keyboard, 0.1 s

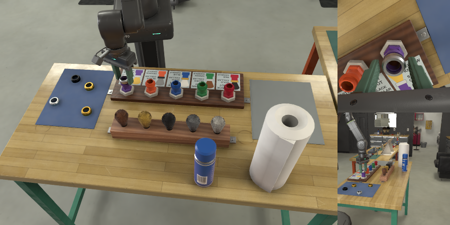R -204 713 757, 0 100 0, -85 0 52, 45. Camera 1566, -5 77 64, 100 6 0

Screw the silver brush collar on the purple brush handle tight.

> q12
